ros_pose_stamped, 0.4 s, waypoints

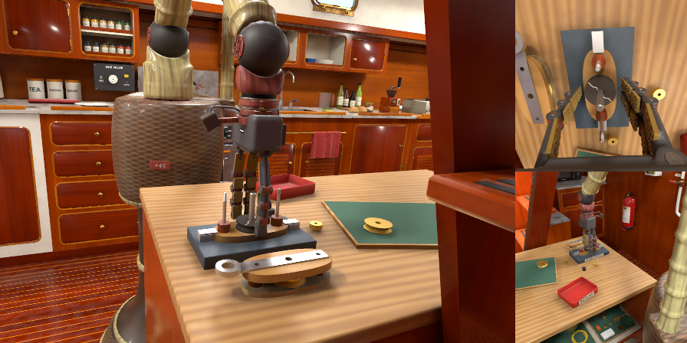R 672 242 55, 0 -1 -100, -95 -31 0, 70. Base. Camera 1246 190 285, -96 10 -25, 9 99 6
pose: {position: {x: 0.6723, y: 0.2424, z: 0.0547}, orientation: {x: 0.810, y: -0.587, z: 0.003, w: 0.002}}
gripper: {position: 0.0701}
base: {forward: 0.0000, left: 0.0000, turn_left: 0.000}

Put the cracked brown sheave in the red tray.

pose: {position: {x: 0.6724, y: 0.2425, z: 0.0558}, orientation: {x: 0.810, y: -0.587, z: 0.004, w: 0.001}}
gripper: {position: 0.0450}
base: {forward: 0.0001, left: 0.0000, turn_left: 0.000}
